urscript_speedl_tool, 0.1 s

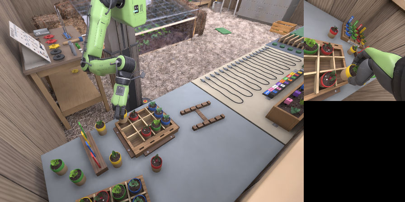R -149 538 484, -17 99 2, -11 0 -99, 40, tips 15 19 124, 23 74 126, 6 74 125, -10 42 57. Base. Camera 1485, -1 69 72, 100 2 0

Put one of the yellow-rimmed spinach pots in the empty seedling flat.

speedl(in_tool([0.009, 0.000, 0.065, -0.07, 0.10, -0.04]), a=5)
rq_move(187)
set_thumb([0.000, 0.000, 0.000])
set_index([0.000, 0.000, 0.000])
set_middle([0.000, 0.000, 0.000])
set_ring([0.000, 0.000, 0.000])
set_base([0.000, 0.000, 0.00])
